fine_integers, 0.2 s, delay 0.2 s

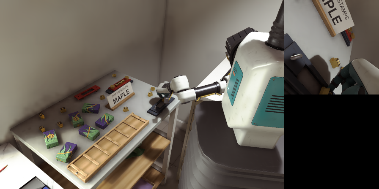R 242 -470 895, -20 -39 -90, 87 -49 2, 7, tips 15 32 123, 16 62 125, 7 45 63, -10 43 56, -22 42 51. Base. Camera 288 584 1654, 6 -81 -58, -99 -11 4
24187,-47048,89488,24596,14242,-5497,667,1536,3186,12346,1594,6234,12487,666,4472,6255,-996,4259,5584,-2188,4164,5064,0,0,0

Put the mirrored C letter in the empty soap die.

24185,-47037,89332,24599,14237,-5505,1050,1500,2839,12349,1576,6584,12515,666,4476,6250,-1008,4284,5577,-2149,4166,5053,-6,7,1
